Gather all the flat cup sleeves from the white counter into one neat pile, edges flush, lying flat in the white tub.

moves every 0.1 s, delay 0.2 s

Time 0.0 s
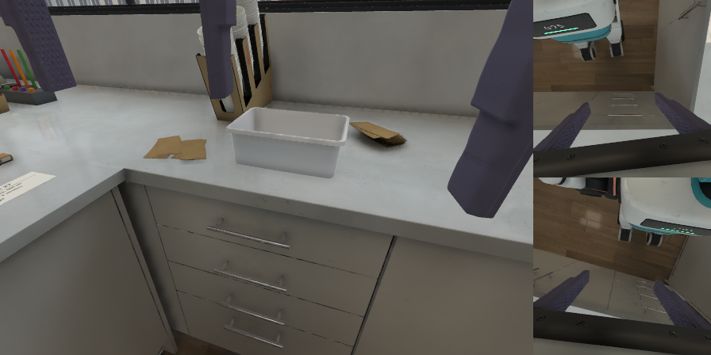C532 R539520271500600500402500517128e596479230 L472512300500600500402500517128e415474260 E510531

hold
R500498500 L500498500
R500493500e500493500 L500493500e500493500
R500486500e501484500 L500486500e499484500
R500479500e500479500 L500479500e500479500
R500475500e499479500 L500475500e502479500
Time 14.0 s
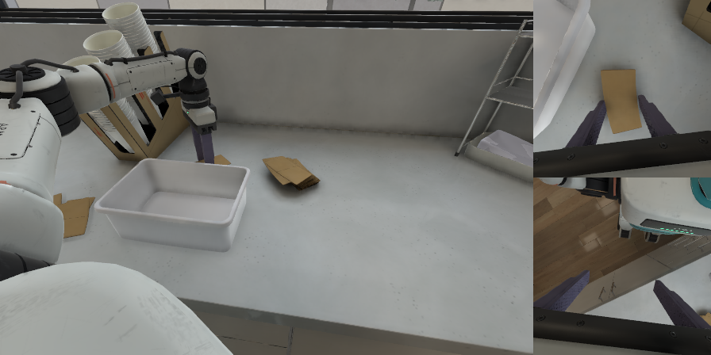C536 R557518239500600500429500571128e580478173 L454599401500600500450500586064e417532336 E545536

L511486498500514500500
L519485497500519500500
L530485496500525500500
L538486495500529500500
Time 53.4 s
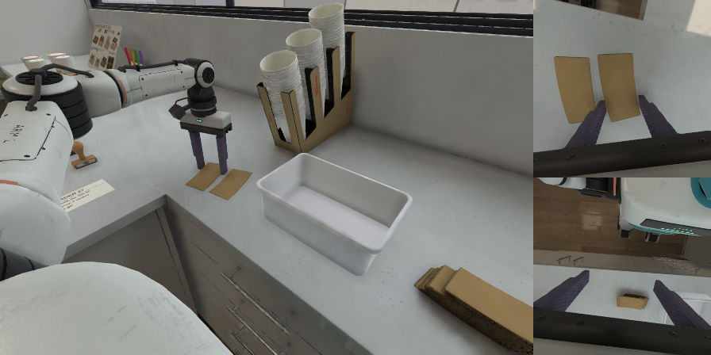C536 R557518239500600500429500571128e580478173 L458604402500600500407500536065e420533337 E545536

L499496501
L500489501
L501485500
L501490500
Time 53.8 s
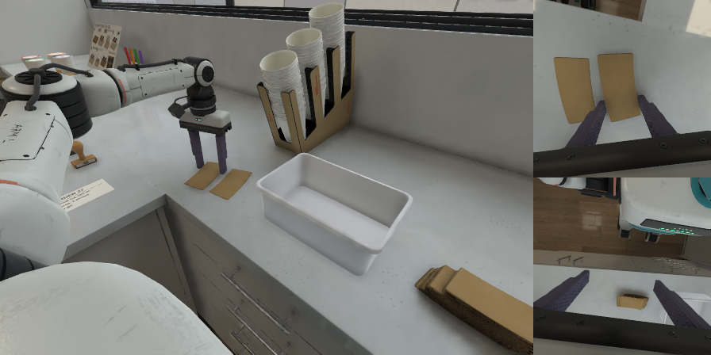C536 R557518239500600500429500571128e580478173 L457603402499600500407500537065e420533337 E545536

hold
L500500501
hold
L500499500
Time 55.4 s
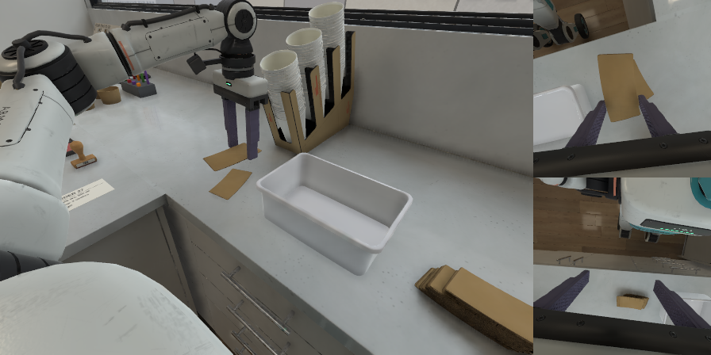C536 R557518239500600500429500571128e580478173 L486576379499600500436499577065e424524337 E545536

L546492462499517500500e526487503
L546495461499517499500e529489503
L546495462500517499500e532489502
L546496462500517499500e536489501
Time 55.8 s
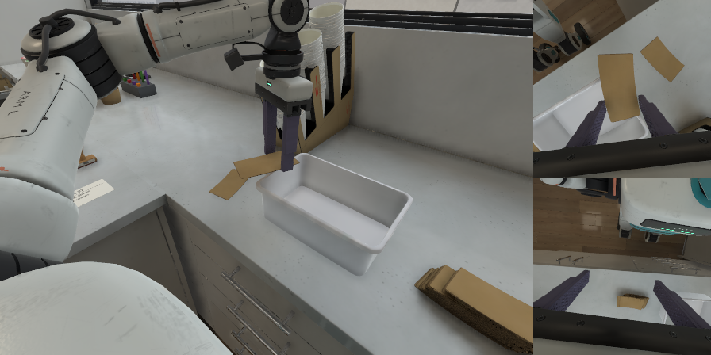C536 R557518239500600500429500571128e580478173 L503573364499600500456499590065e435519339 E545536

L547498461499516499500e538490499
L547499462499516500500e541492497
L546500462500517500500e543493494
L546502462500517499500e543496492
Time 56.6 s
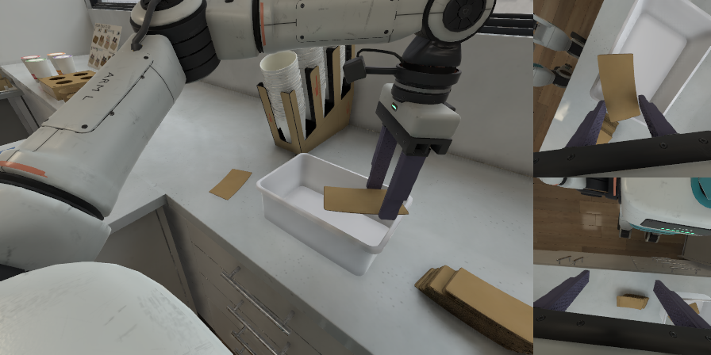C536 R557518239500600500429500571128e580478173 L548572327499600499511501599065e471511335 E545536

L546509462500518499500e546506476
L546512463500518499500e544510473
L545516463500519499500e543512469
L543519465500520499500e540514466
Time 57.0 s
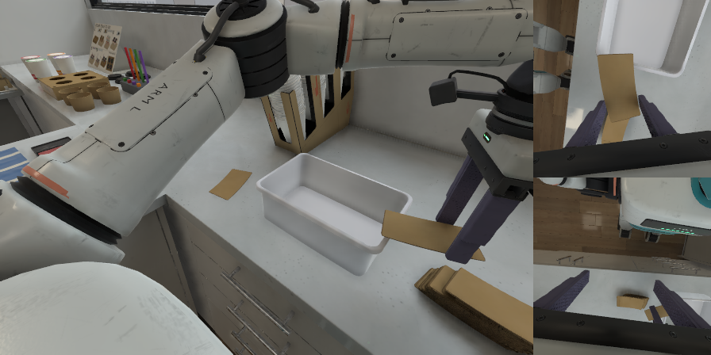C536 R557518239500600500429500571128e580478173 L568575310499600499538501593065e493513325 E545536

L537523470501519499500
L529527477501517498500
L518527487500513498500
L508524495500508499500
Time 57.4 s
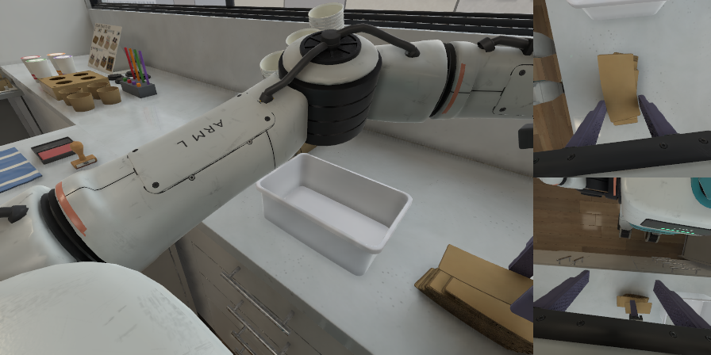C536 R557518239500600500429500571128e579478173 L584583296498600500561501580065e511519310 E545536

L503517499500504500500
L501510500500501500515
L500505501
hold
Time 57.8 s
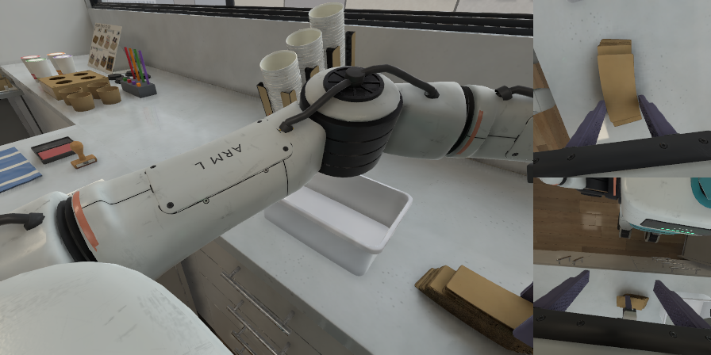C536 R557518239500600500429500571128e580478173 L589593292499600500571501570065e516526306 E545536

L499501501
hold
hold
hold
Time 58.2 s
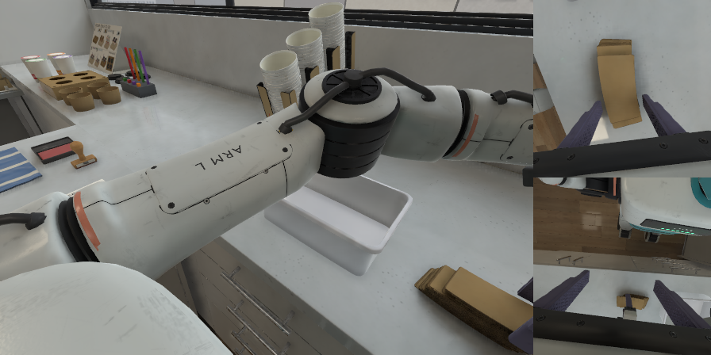C536 R557518239500600500429500571128e580478173 L589595292500600500571501570080e516527307 E545536

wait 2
R503501500500504500472 L500494500
R507502501500509500500 L499486501500498500500
R512504502500516500500 L495477504500494500500
R515506503500524500500 L489470510500489500500e488480508
R518507503500531500500 L478466519500484500500e478474518
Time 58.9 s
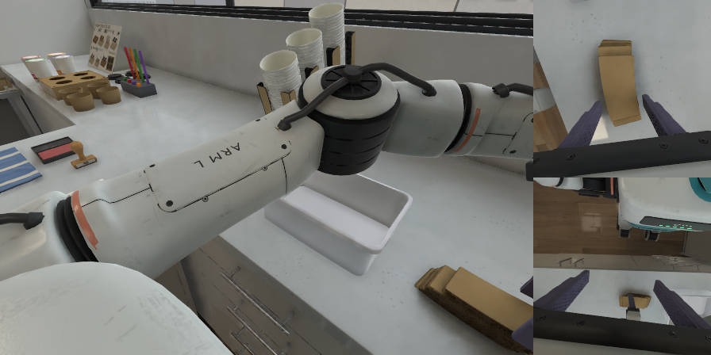C536 R558518239500600500434500575128e580478173 L589592292500600500570501571080e515525307 E545536

R519507503500536500500e503503497 L467467527500480500500
R519507503500539500500e506504499 L460472532500479500500
R519508503500540499500e506504499 L456477535500480501500
R518508503500541499500e506504499 L454482537500480501500
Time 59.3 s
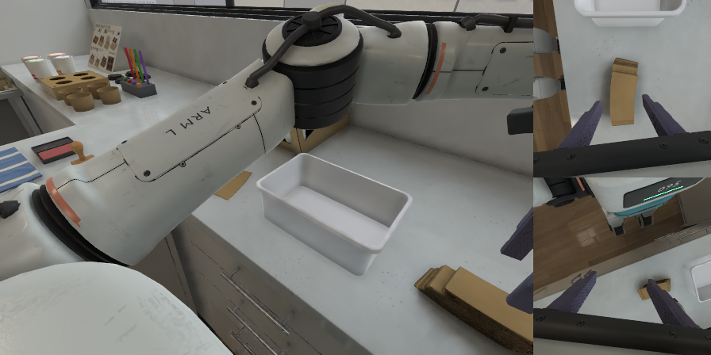C536 R566521241499600500475500597100e580478171 L580577300501600500552500586080e506515315 E545536

R517508503500541500500e506505499 L453486538499480501500
R516508503500540500500e505504499 L452490539499480501500
R516509502500540499500e505504499 L452493539500481501500
R515509502500541499500e505504499 L452494538500481501500
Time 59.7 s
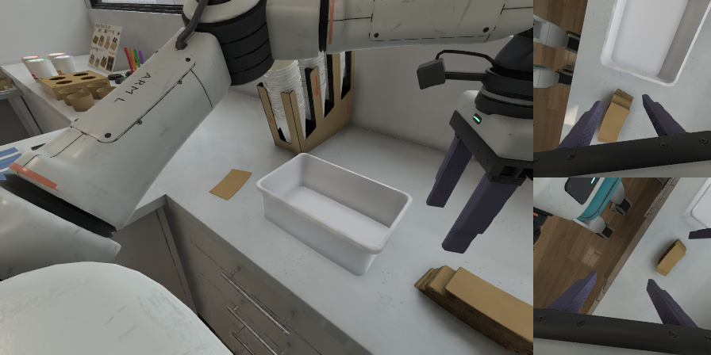C536 R574525242500600500537500593100e583480171 L560569316501600500523500597080e485509328 E545536

R515509502500541500500e505505500 L452496538500481501500
R515509503500540500500e508507500 L452498539500481501500
R514510503500540500500e506505500 L452500539500481501500
R513511502500541499500e506505499 L453502538500482501500
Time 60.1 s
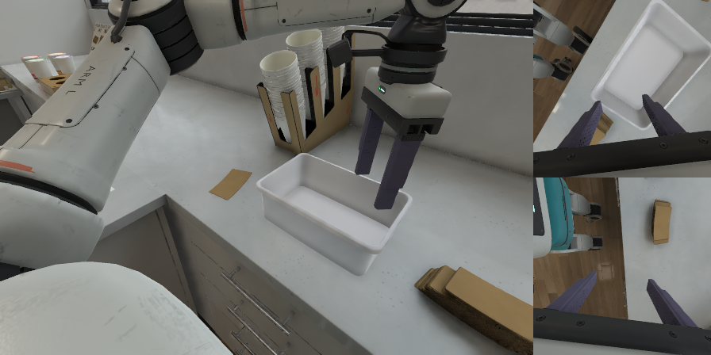C536 R581529243500600500585500553100e585482171 L538566334501600500493500600080e463509336 E545536

R513511501500541499500e505505499 L453503538500482501500
R513512502500540500500e506506499 L453505539500481501500
R513512502500540500500e505505500 L453508539500481501500
R513513502500541499500e507506500 L453510538500481501500
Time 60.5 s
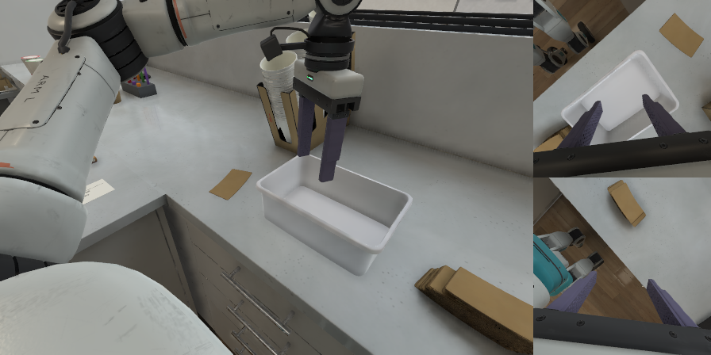C536 R587534244500600500600500492100e588485171 L517566351501600500465500593080e444513338 E545536

R511514502500541499500e506506499 L453512537500480501500
R511515502501540500500e507507499 L455516537500480501500
R511516501500540500500e506507499 L456520536501480501500
R511518501500541500500e507508500 L459526533501479501500
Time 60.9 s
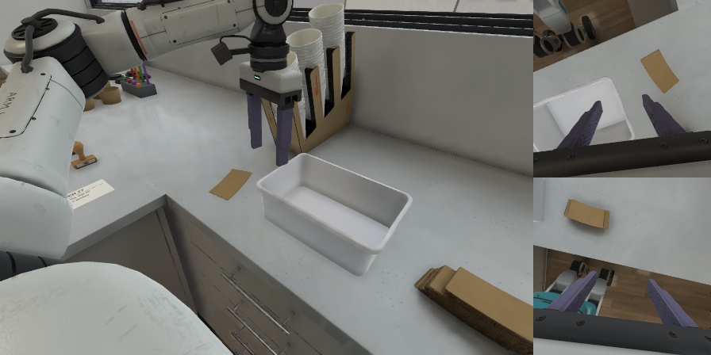C536 R593540245500600500576500435100e591487171 L496571368500600499438501578080e429519338 E545536

R510519502500541500500e507507500 L464532530500480500500
R509522502500540500500e508509500 L473534522500483500500
R509524502500540499500e509511500 L484532513501487501500
R508527501500540500500e511514499 L493524506501492501500
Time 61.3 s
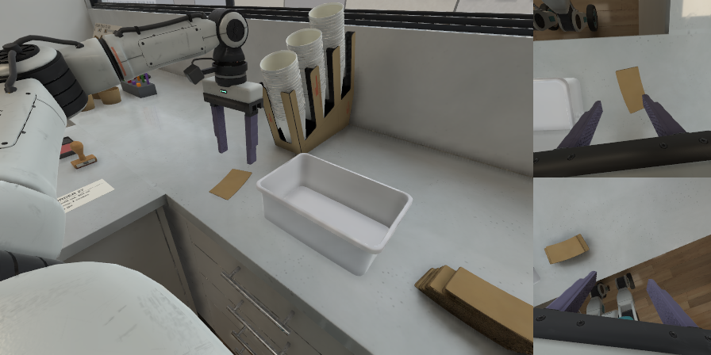C536 R598548245500600500522500402100e594491171 L478583383500600499417501555080e420526336 E545536

R507530500500539500500e509512499 L498515502501496500500
R505531500500533500500e509513499 L500508500
R502528500500526500500e509513499
R501521500500516500500
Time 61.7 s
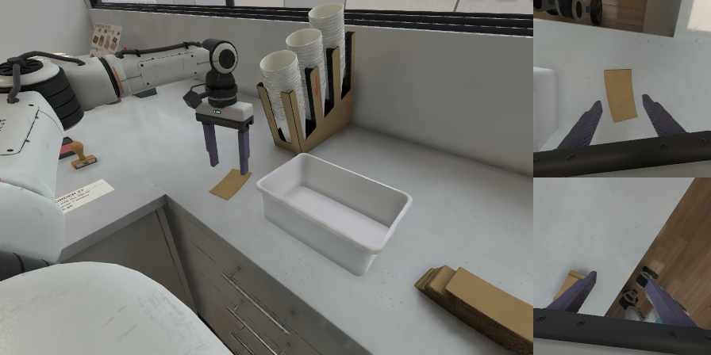C536 R601560246500600500462500408100e598496171 L473593387500600500410500543080e418530336 E545536

R500514500500508500500
R500507500
hold
hold
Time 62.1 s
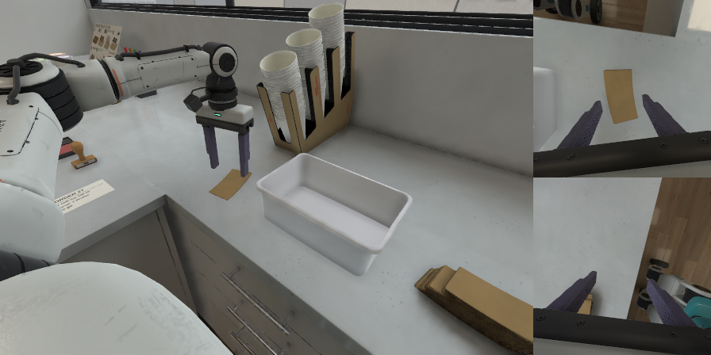C536 R602570246500600500438500422100e601500171 L473594387500600500410500543080e418530336 E545536

L500503500
L501506499
L501511498
L500515499
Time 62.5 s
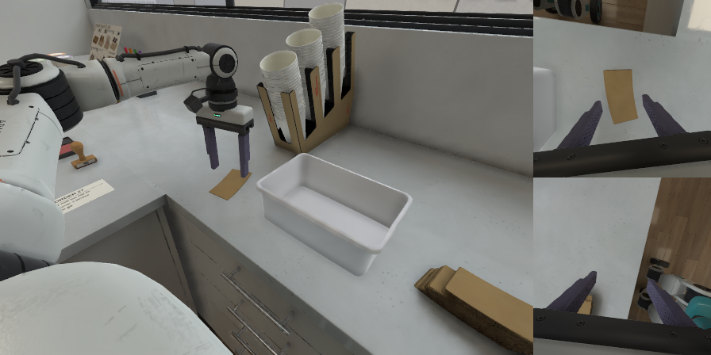C536 R602570246500600500438500422100e601500171 L473595387500600500410500543080e418530336 E545536

L500516499
L500515499
L500511499
L500508500
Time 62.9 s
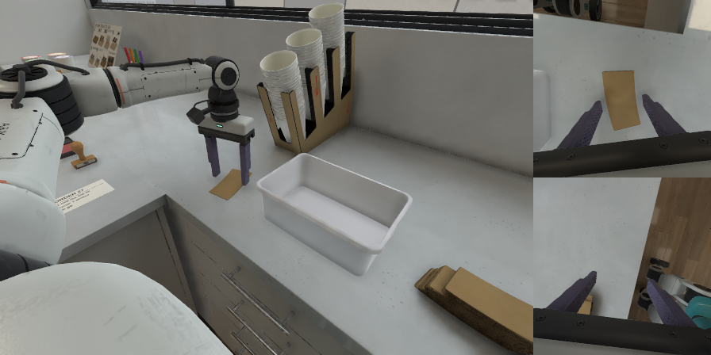C536 R602570246500600500438500422100e601500171 L473601386500600500410500543080e418532336 E545536

L500505500
L500504500
hold
hold
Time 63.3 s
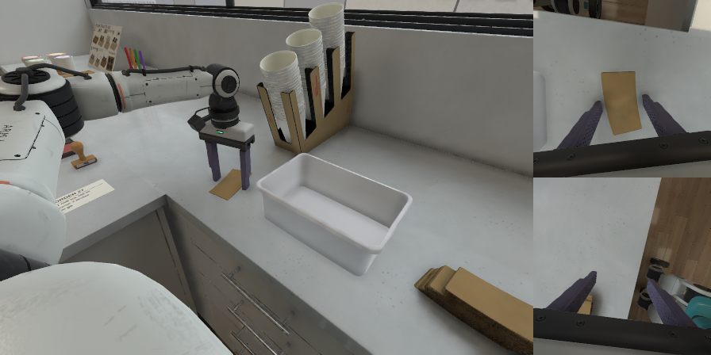C536 R602570246500600500438500422100e601500171 L473604386500600500410500543080e417533336 E545536

L500503500500500500482
hold
hold
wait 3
L499502501
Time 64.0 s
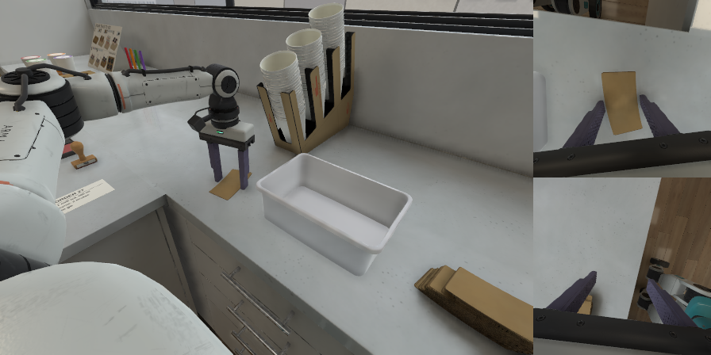C536 R602570246500600500438500422100e601500171 L473604386500600500410500543064e417533336 E545536

L499500501
L499496501
L500489500
L501485500
R500500500 L500490500
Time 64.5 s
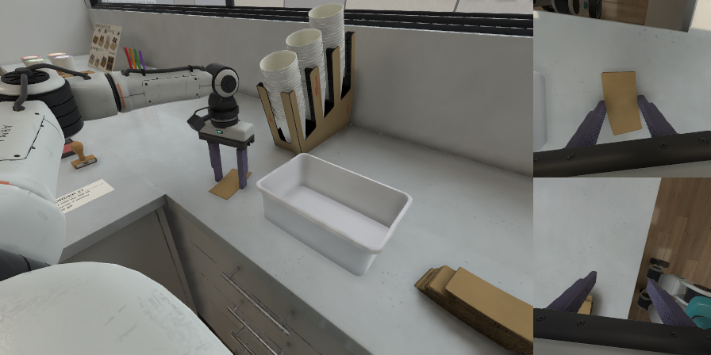C536 R602570246500600500438500422100e601500171 L473604386500600500410500543064e417533336 E545536

hold
L500500500
hold
hold
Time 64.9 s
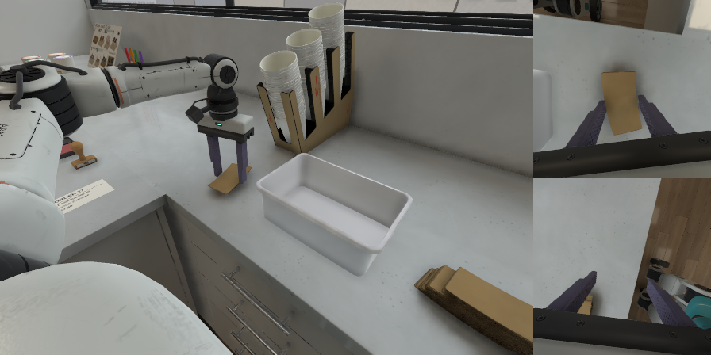C536 R602570246500600500438500422100e601500171 L473600386500600500410500543064e417532336 E545536

hold
L500494500500501500500
L502486499500503500500
L506475496500507500500
L511466491500510501500
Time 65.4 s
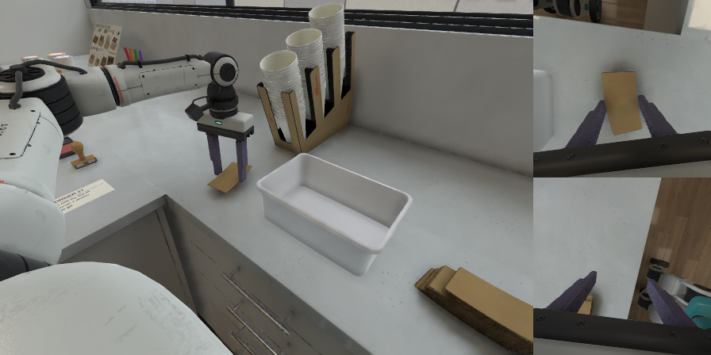C536 R602570246500600500438500422100e601500171 L473598386500600500410500544064e417532336 E545536

L521461483500514500500
L530460476499518500500e516480503
L537464471499521501500
L542469467500521500500
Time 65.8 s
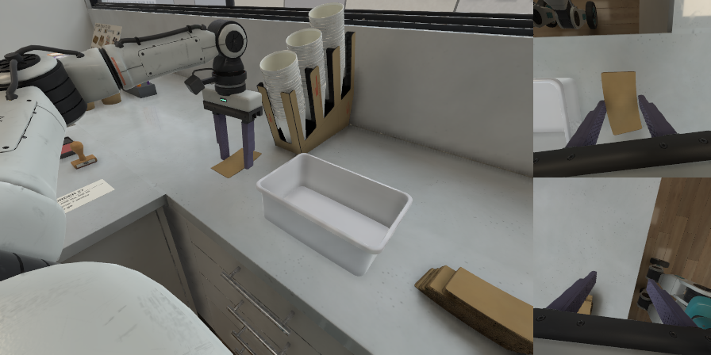C536 R602570246500600500438500422100e601500171 L481582380500600500420500560064e420528336 E545536

L545476464500521500500
L546481463499521500500
L547485462499520500500e533482502
L548488462500520499500e535482500
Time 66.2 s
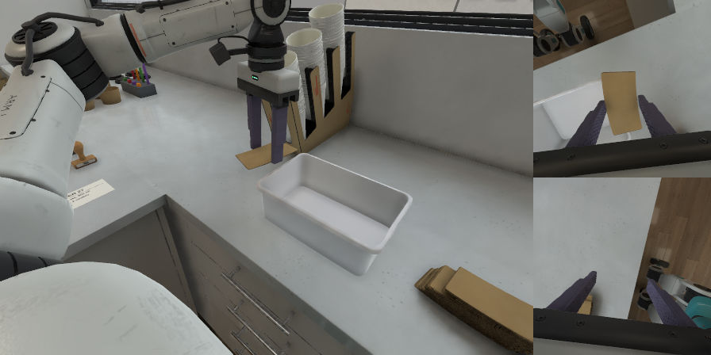C536 R602570246500600500438500422100e601500171 L500569365499600500444499583064e430520338 E545536

L549490461500521499500e538485499
L549493461499521500500e541487497
L549497462499520500500
L549499461499520499500
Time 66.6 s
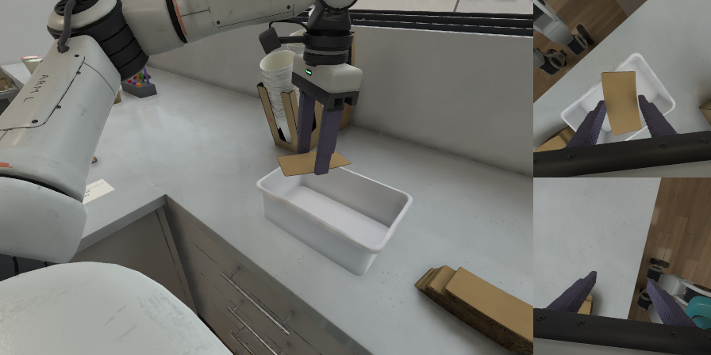C536 R602570246500600500438500422100e601500171 L521564348499600501473499596064e446512338 E545536

L549501461500520499500
L549504462500520499500e546496487
L549507462500520499500e547498484
L548510462500521499500e547502481
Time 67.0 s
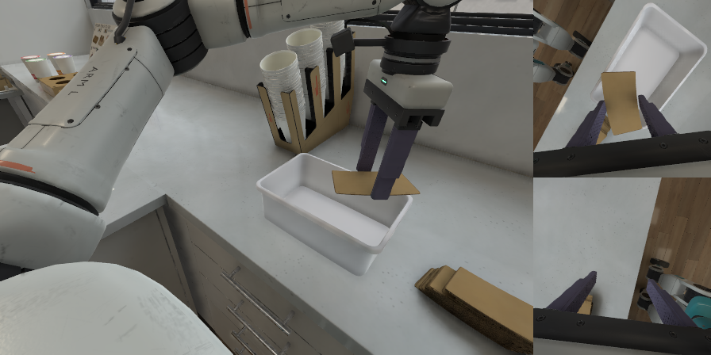C536 R602570246500600500438500422100e601500171 L543564330499600500504500600064e467509335 E545536

L548513462500521499500e548506478
L547517463500521499500e546510476
L545523465500522499500e543514475
L542529467500522499500e540519474
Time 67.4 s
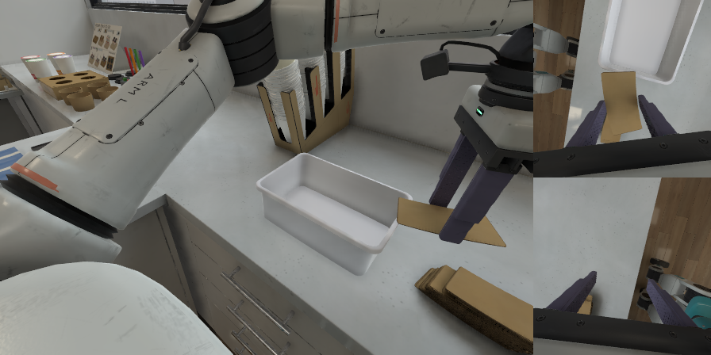C536 R602570246500600500438500422100e601500171 L565569313499600500536500593064e489510326 E545536

L534534473500520499500e532521478
L526537481500518499500e523520483
L515534490500513499500
L506527497500507499500
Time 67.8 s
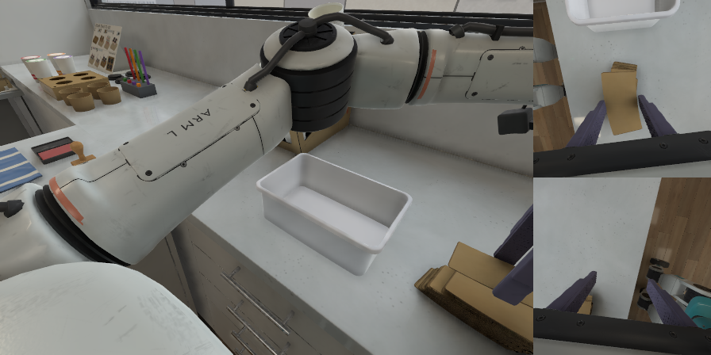C536 R602570246500600500438500422100e601500171 L581583299499600500564501577064e507518314 E545536

L501517501
L500510501500501499516
L500505500
hold
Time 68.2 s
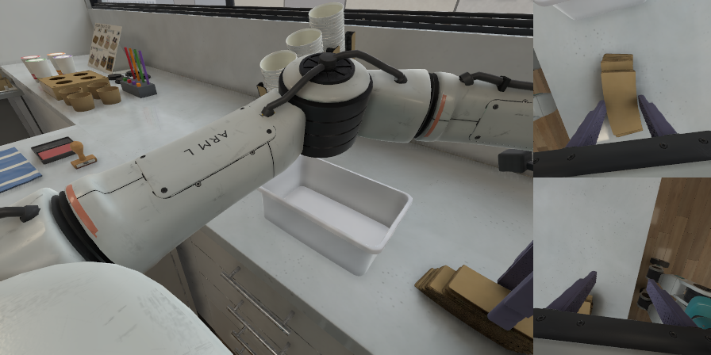C536 R602570246500600500438500422100e601500171 L584593297499600500571501570064e511524312 E545536

L500501501
L500501501
hold
hold
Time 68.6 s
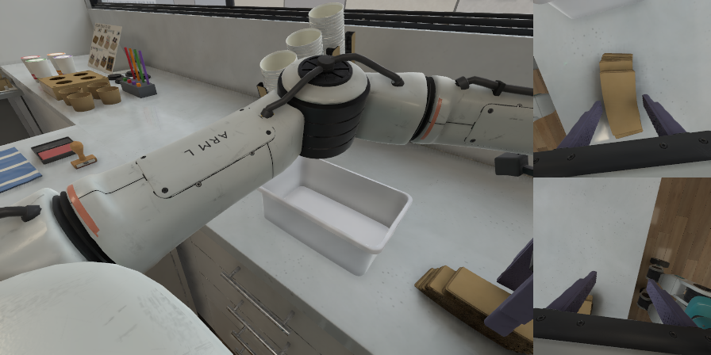C536 R602570246500600500438500422100e601500171 L584594297500600500572500570080e511525313 E545536

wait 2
R500497501500500500528 L500495500500500500540
R499493504 L498491502500500500540
R496493514500501499500 L492489509500500500540
R494495525500502499500 L485490516500501500540
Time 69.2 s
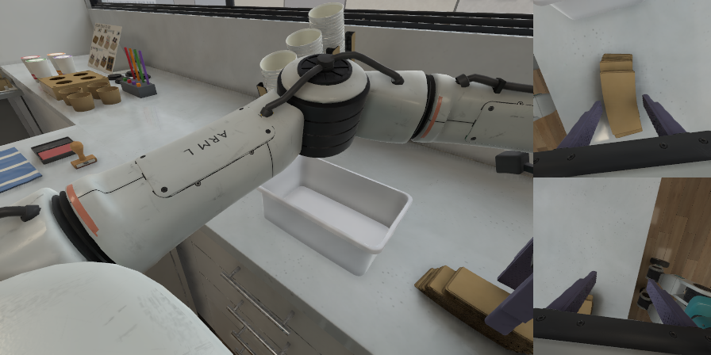C536 R602569246500600500438500422100e601500171 L584593297500600500572500570080e511524313 E545536

R492497535500502500500 L481494520500502500540
R490498541500503500500 L480499520500502500520
R489500544500504500500 L485501514e485496513
R488503546501504500500 L491502509500501501500
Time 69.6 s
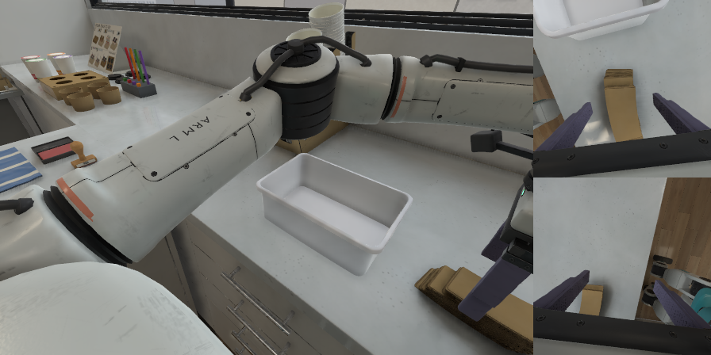C536 R599567259500600500435500424128e600497181 L577589304500600500573500568120e505522319 E545536

R489511544501505500500 L496501504
R490519541501505500500
R492528534501504500500
R494533525501504500500
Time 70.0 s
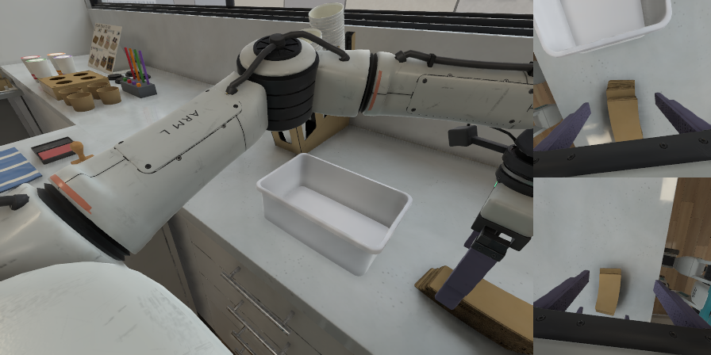C536 R594570278500600499430499429128e596496202 L574590308500600500574500567128e500521323 E545536

R497533515
R499529507501501499500
R500521502501501500500
R500512500 L500500500
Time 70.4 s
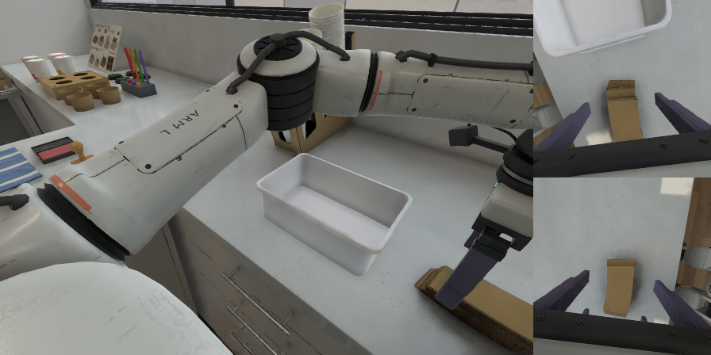C536 R592584288500600499427499432128e594502214 L574590308499600500574500567128e501521323 E545536

R500505500
R500502500
hold
hold
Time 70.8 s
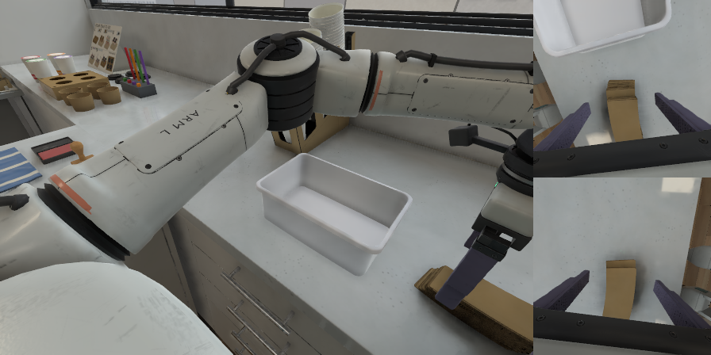C536 R591589289500600500426500432128e595505215 L574590308500600500574500567128e501521323 E545536

R500503501500499500500 L501503498500499500500
R500507501500498500500e498500504 L502507497500498500500
R500510501e498501504 L502510497
R499510501e500503503 L500511499
R500512500e502505502 L499512500
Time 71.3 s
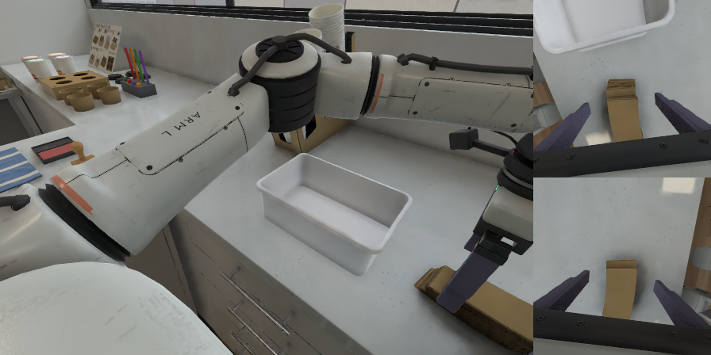C536 R591591289500600500427500431128e595505216 L574591307500600500573500568128e501522323 E545536

R500512500 L500512501
R500513499 L500513500
R500513500 L500513500
R500513500 L500513500
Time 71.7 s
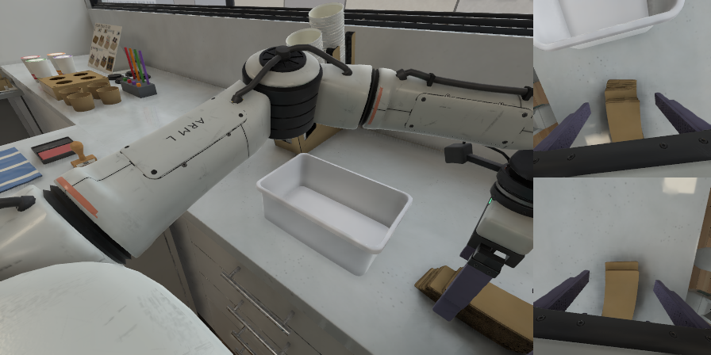C536 R591596289500600500427500431128e596507217 L574596307499600500573500569128e502525323 E545536

R500512500 L500512500
R500510500 L500510500
R500507500 L500508500
R500505500 L500505500
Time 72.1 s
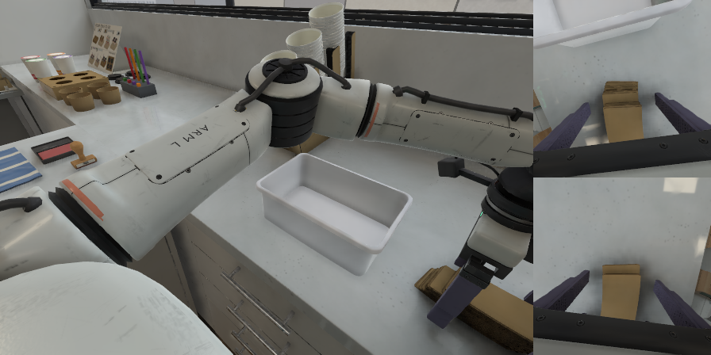C536 R591602289500600500427500431128e596509218 L574602307499600500573500569128e502528324 E545536

L500502500
R501501500 L500502500
R501500500500500500468 L500502500499500500468
hold
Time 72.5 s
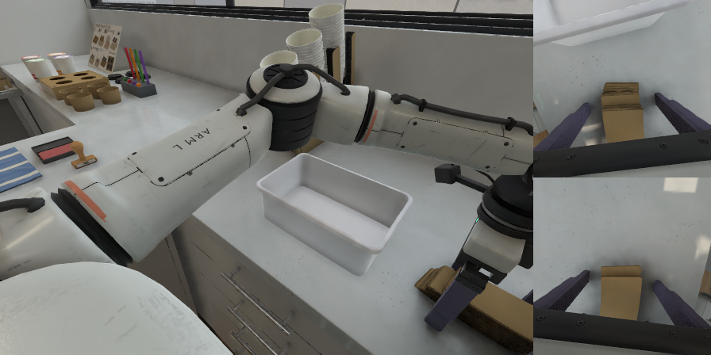C536 R591604289500600500427500431128e597510219 L575604307500600500573500569128e502529324 E545536

R500500501
hold
hold
hold
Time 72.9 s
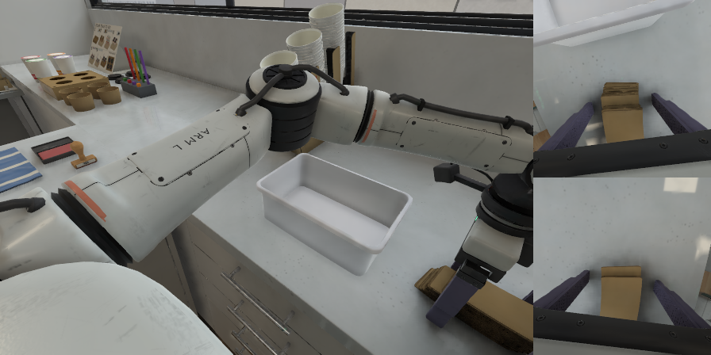C536 R591604289500600500427500431118e597510219 L575604307500600500572500569105e502529324 E545536

hold
R500500500500500500476 L500502499500500500476
hold
hold
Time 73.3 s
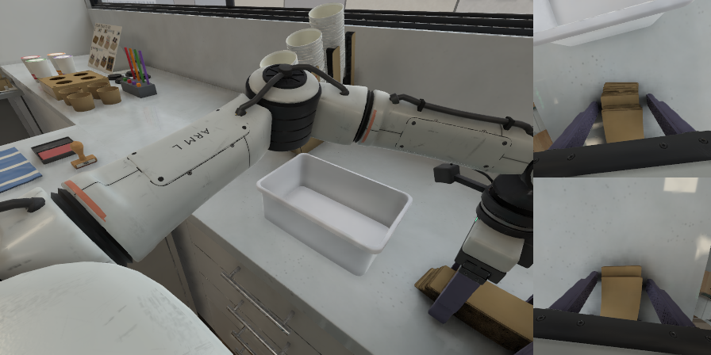C536 R591604289500600500427500431086e597511219 L575604307500600500573500569096e502529324 E545536

hold
hold
hold
R501500500500500500488 L500502500500500500488
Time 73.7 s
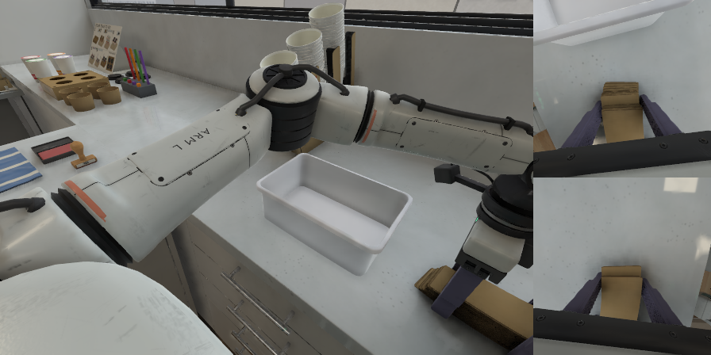C536 R591604289500600500427500431072e597511219 L575604307500600500573500569072e502529324 E545536

hold
hold
hold
R499501500
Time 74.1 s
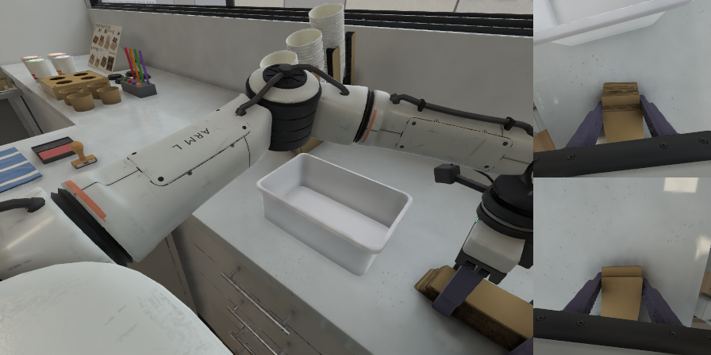C536 R592604289500600500427500431067e597510219 L575604307500600500573500569065e502529324 E545536

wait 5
L500500500500500500500
hold
hold
hold
R500500500500500499515 L500500500500500500515
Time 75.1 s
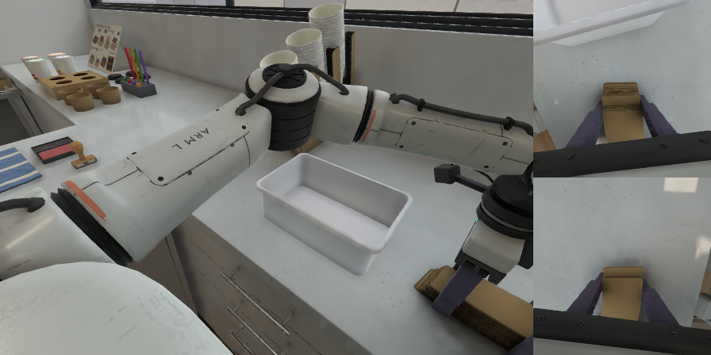C536 R591604289500600500427500431065e597511219 L574604307500600500573500568065e502529324 E545536

hold
R500501500500500500500
hold
hold
hold
